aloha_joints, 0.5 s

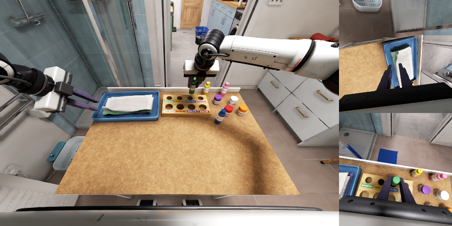R joints 97 27 -98 84 -108 71 62, 635 -123 118, 47 0 -88, 0 -100 0, 29. L joints 81 79 -75 119 -95 69 -51, 479 314 132, 43 -21 -88, 90 2 43, 24. Torso joints 288. Base. Head 0 50. Camera 147 0 473, 64 0 -76, 0 -100 0
[1.420, 1.386, -1.311, 2.075, -1.656, 1.197, -0.896, 0.19, 1.696, 0.468, -1.709, 1.472, -1.876, 1.247, 1.075, 0.22, 0.288, 0.000, 0.000, 0.000, -0.002, 0.871]

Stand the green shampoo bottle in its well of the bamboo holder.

[1.419, 1.387, -1.311, 2.075, -1.655, 1.196, -0.897, 0.19, 1.682, 0.283, -1.695, 1.360, -1.888, 1.278, 1.144, 0.20, 0.288, 0.000, 0.000, 0.000, -0.001, 0.871]
